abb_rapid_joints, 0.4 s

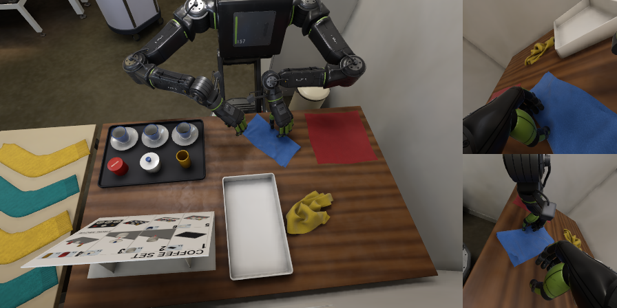R joints 70 51 -69 113 88 -61 -11, 440 -107 86, 1 4 -100, 37 93 4, 30, tips 15 24 124, 21 69 125, 4 69 125, -13 70 122, -28 71 109. L joints 79 24 -95 118 41 -106 117, 440 77 26, 5 3 -100, -90 -44 -6, 34, tips 15 -23 124, 21 -71 126, 4 -71 126, -13 -72 122, -28 -73 109. Torso joints 319. Base. Camera 919 -169 802, -44 5 -90, 9 100 1
T_ROB_R: MoveAbsJ [70.4,50.9,-69.0,112.8,87.6,-61.0,-10.6], vmax, fine, tool0;
T_ROB_R: g_MoveTo 29.9;
T_ROB_R: Set_thumb [15.1,24.2,124.3];
T_ROB_R: Set_index [21.1,69.2,125.3];
T_ROB_R: Set_middle [3.7,69.1,125.3];
T_ROB_R: Set_ring [-12.5,69.8,121.8];
T_ROB_R: Set_little [-27.5,71.4,109.1];
T_ROB_L: MoveAbsJ [78.9,24.4,-95.0,118.0,41.1,-106.5,116.5], vmax, fine, tool0;
T_ROB_L: g_MoveTo 33.6;
T_ROB_L: Set_thumb [14.9,-22.7,124.3];
T_ROB_L: Set_index [21.2,-71.4,125.6];
T_ROB_L: Set_middle [3.8,-71.2,125.5];
T_ROB_L: Set_ring [-12.5,-71.9,121.5];
T_ROB_L: Set_little [-27.8,-73.5,109.3];
Set_torso [319.5];
Set_base [0.0,0.0,0.0];

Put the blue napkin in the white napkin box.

T_ROB_R: g_MoveTo 30.1;
T_ROB_R: Set_thumb [14.9,24.2,124.2];
T_ROB_R: Set_index [21.1,69.0,125.2];
T_ROB_R: Set_ring [-12.5,68.9,121.7];
T_ROB_R: Set_little [-27.5,71.5,109.1];
T_ROB_L: MoveAbsJ [77.9,24.0,-96.0,117.3,39.6,-106.0,116.8], vmax, fine, tool0;
T_ROB_L: g_MoveTo 36.0;
T_ROB_L: Set_thumb [14.9,-21.2,124.3];
T_ROB_L: Set_index [21.2,-72.6,125.6];
T_ROB_L: Set_middle [3.9,-72.5,125.5];
T_ROB_L: Set_ring [-12.5,-73.0,121.5];
T_ROB_L: Set_little [-27.7,-74.3,109.3];
Set_base [-0.2,0.2,0.0];
